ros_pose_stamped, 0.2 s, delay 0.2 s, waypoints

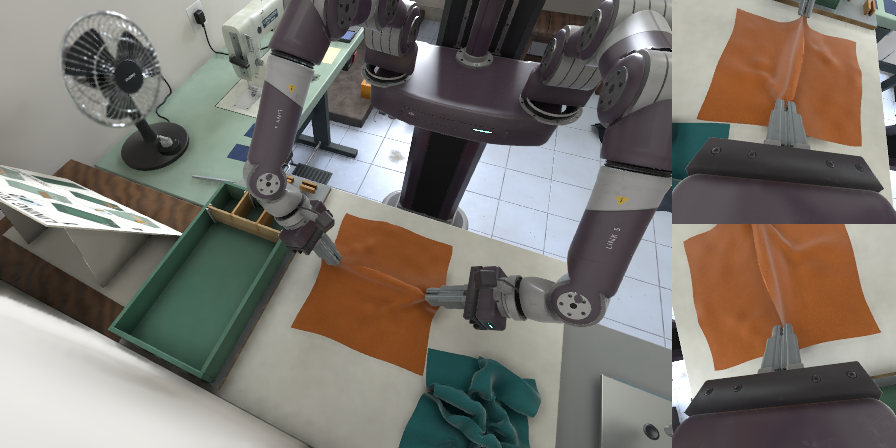R 542 -135 55, 4 52 -85, 100 -8 0, 2. L 546 76 55, 4 -76 -65, -100 -6 0, 3. Base. Camera 814 15 657, -49 -25 -84, -39 92 -4
right_pose: {position: {x: 0.5424, y: -0.1354, z: 0.0549}, orientation: {x: -0.707, y: -0.653, z: -0.199, w: 0.186}}
right_gripper: {position: 0.0021}
left_pose: {position: {x: 0.5462, y: 0.0764, z: 0.0552}, orientation: {x: 0.661, y: -0.624, z: 0.302, w: 0.287}}
left_gripper: {position: 0.0027}
base: {forward: 0.0000, left: 0.0000, turn_left: 0.000}

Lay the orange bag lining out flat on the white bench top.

right_pose: {position: {x: 0.5597, y: -0.1338, z: 0.1044}, orientation: {x: -0.708, y: -0.653, z: -0.197, w: 0.184}}
right_gripper: {position: 0.0000}
left_pose: {position: {x: 0.5636, y: 0.0722, z: 0.1058}, orientation: {x: 0.663, y: -0.622, z: 0.302, w: 0.286}}
left_gripper: {position: 0.0051}
base: {forward: -0.0004, left: 0.0005, turn_left: 0.000}
